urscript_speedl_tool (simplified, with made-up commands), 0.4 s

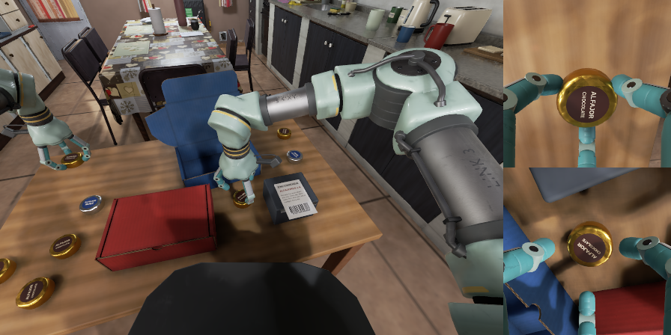R -27 449 367, 4 99 10, -57 10 -82, 69, tips 0 -42 146, 37 21 147, -37 21 147. L -576 449 484, -9 99 6, -69 -11 71, 52, tips 0 34 146, 29 -17 146, -30 -17 146. Base. Head 0 45. Camera 518, 0 71 70, 100 0 0

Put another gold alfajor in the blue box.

right: speedl(in_tool([0.000, 0.000, 0.000, 0.00, 0.00, 0.00]), a=5)
right: rq_move(130)
right: set_thumb([0.000, 0.000, 0.000])
right: set_index([0.000, 0.000, 0.000])
right: set_middle([0.000, 0.000, 0.000])
left: speedl(in_tool([-0.033, -0.105, -0.104, -0.02, 0.01, -0.04]), a=5)
left: rq_move(188)
left: set_thumb([0.000, 0.000, 0.000])
left: set_index([0.000, 0.000, 0.000])
left: set_middle([0.000, 0.000, 0.000])
set_base([0.000, 0.000, 0.000])
set_head([0.00, 0.00])
